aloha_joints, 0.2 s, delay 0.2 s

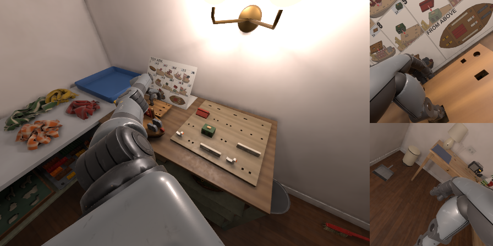R joints 82 120 -67 119 -101 95 -95, 421 -437 340, 0 0 -100, 36 -93 0, 96, tips 17 -13 122, 29 106 123, 6 107 125, -18 107 121. L joints 26 69 -7 21 90 -50 -41, 419 818 35, 0 0 -100, -93 -38 0, 54, tips 16 -11 124, 27 -82 124, 6 -82 124, -13 -40 61. Torso joints 657. Base. Head 52 46. Camera 100 63 614, 43 55 -72, 78 -62 0
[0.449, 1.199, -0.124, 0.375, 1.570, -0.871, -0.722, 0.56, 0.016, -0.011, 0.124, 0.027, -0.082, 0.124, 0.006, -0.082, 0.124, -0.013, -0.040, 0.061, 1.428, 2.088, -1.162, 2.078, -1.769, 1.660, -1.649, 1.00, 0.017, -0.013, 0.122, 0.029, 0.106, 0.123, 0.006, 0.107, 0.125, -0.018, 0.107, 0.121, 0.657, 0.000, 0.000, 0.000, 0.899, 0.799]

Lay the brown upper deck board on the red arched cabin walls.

[0.144, 1.331, -0.050, 0.745, 1.627, -0.870, -0.483, 0.41, 0.020, -0.050, 0.114, 0.025, -0.061, 0.121, 0.006, -0.062, 0.119, -0.013, -0.041, 0.058, 1.427, 2.091, -1.163, 2.078, -1.769, 1.657, -1.652, 1.00, 0.017, -0.013, 0.122, 0.029, 0.106, 0.124, 0.006, 0.107, 0.125, -0.018, 0.107, 0.121, 0.657, 0.000, 0.000, 0.000, 0.899, 0.800]
